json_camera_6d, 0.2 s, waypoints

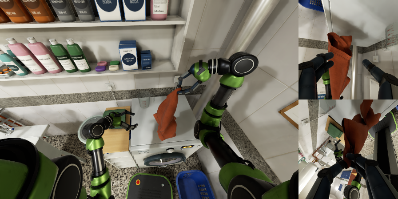R 147 -48 480, -62 61 50, 63 76 -14, 0, tips 0 -4 146, 12 4 147, -12 7 148. L -100 130 639, 82 15 54, -28 -72 63, 70, tips 0 44 146, 12 -43 147, -12 -43 147. Base. Head 5 48. Camera 1674, 0 -67 -75
{"right": {"position": [0.147, -0.048, 0.480], "rotation": [0.460, -0.230, 0.858, 0.635, 0.761, -0.136], "gripper": 0.000, "thumb": [0.000, -0.004, 0.146], "index": [0.012, 0.004, 0.147], "middle": [-0.012, 0.007, 0.148]}, "left": {"position": [-0.100, 0.130, 0.639], "rotation": [-0.491, 0.675, 0.551, -0.283, -0.721, 0.632], "gripper": 0.070, "thumb": [0.000, 0.044, 0.146], "index": [0.012, -0.043, 0.147], "middle": [-0.012, -0.043, 0.147]}, "base": [0.000, 0.000, 0.000], "head": [0.086, 0.839]}

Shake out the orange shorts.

{"right": {"position": [0.132, -0.040, 0.471], "rotation": [0.347, -0.277, 0.896, 0.716, 0.695, -0.063], "gripper": 0.000, "thumb": [0.000, 0.030, 0.122], "index": [0.012, -0.021, 0.132], "middle": [-0.012, -0.022, 0.131]}, "left": {"position": [-0.111, 0.133, 0.632], "rotation": [-0.507, 0.662, 0.553, -0.245, -0.725, 0.643], "gripper": 0.070, "thumb": [0.000, 0.044, 0.145], "index": [0.012, -0.044, 0.146], "middle": [-0.012, -0.043, 0.147]}, "base": [0.000, 0.000, 0.000], "head": [0.085, 0.839]}
